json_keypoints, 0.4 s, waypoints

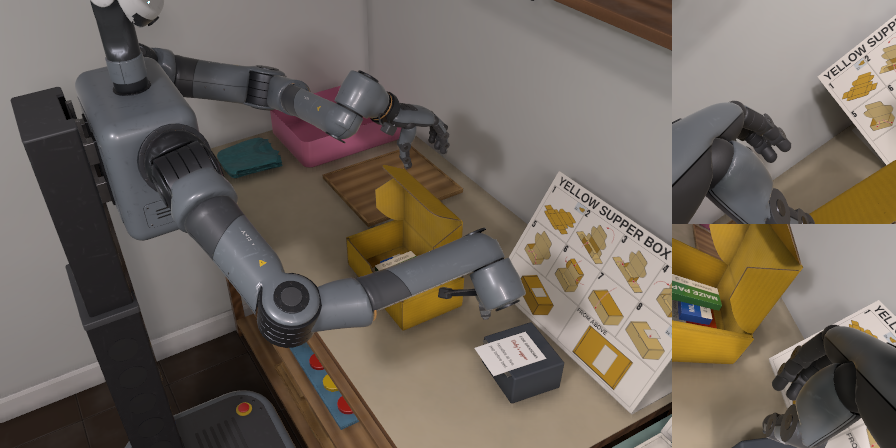R 546 -440 153, 11 13 -99, 64 75 17, 25, tips 17 26 124, 25 68 125, 6 68 125, -14 68 121. L 575 -162 340, 18 0 -98, -98 -1 -18, 64, tips 17 -6 124, 27 -87 125, 6 -87 125, -16 -87 121. Base. Camera -108 -1217 1123, 32 73 -61, 89 -45 -6
{"right": {"points": [532.6, -455.4, 271.8, 531.4, -456.9, 149.7, 560.2, -423.0, 157.3], "thumb": [17.1, 26.2, 124.0], "index": [25.4, 67.5, 125.1], "middle": [5.6, 68.1, 124.6], "ring": [-14.5, 68.3, 120.5]}, "left": {"points": [553.8, -161.7, 458.6, 533.3, -162.4, 333.1, 616.3, -161.5, 347.8], "thumb": [16.7, -6.1, 123.8], "index": [27.2, -87.1, 125.0], "middle": [5.6, -86.8, 124.8], "ring": [-16.2, -87.4, 121.3]}, "base": [0.0, 0.0, 0.000]}

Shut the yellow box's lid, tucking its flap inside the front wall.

{"right": {"points": [532.9, -455.3, 271.7, 531.7, -456.9, 149.6, 560.6, -422.9, 157.2], "thumb": [17.1, 25.8, 124.0], "index": [25.2, 67.7, 125.2], "middle": [5.6, 68.5, 125.0], "ring": [-14.6, 68.3, 120.5]}, "left": {"points": [583.2, -166.5, 423.3, 552.6, -167.4, 299.9, 636.7, -165.9, 307.9], "thumb": [16.7, -6.3, 123.7], "index": [27.1, -86.4, 124.8], "middle": [5.6, -86.4, 124.9], "ring": [-16.0, -86.6, 121.5]}}
